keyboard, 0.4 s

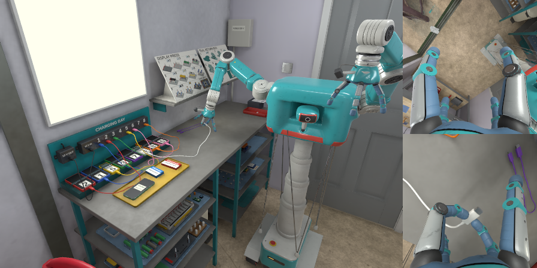R 15 622 1473, -24 96 17, 56 -1 83, 11, tips 0 -12 111, 85 0 117, 0 13 111, -81 0 120. L 482 254 739, -1 100 0, -83 -1 56, 126, tips 0 73 123, 73 0 123, 0 -73 123, -73 0 123. Base. Camera 741, -1 42 91, 100 2 0

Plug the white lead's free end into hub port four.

R> x11 B 49 0 0.0
